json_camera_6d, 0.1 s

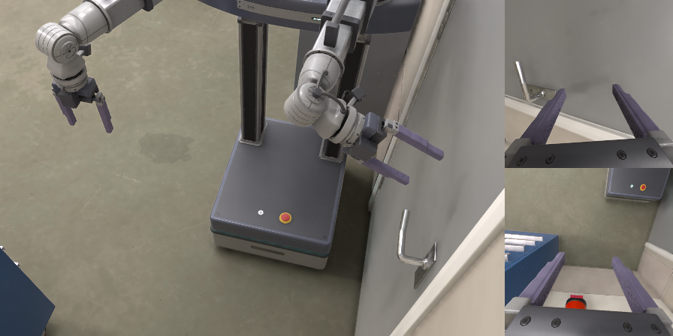R -370 -102 1148, 0 57 82, 97 20 -14, 80. L 301 -3 909, 88 45 19, 42 -50 -76, 80. Camera 1974, 0 -57 -82
{"right": {"position": [-0.370, -0.102, 1.148], "rotation": [0.244, -0.798, 0.551, 0.970, 0.202, -0.137], "gripper": 0.080}, "left": {"position": [0.301, -0.003, 0.909], "rotation": [0.246, -0.744, 0.621, 0.415, -0.498, -0.761], "gripper": 0.080}}

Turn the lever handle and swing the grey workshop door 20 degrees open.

{"right": {"position": [-0.370, -0.087, 1.171], "rotation": [0.244, -0.798, 0.551, 0.970, 0.202, -0.137], "gripper": 0.080}, "left": {"position": [0.302, 0.013, 0.932], "rotation": [0.246, -0.744, 0.621, 0.416, -0.498, -0.761], "gripper": 0.080}}
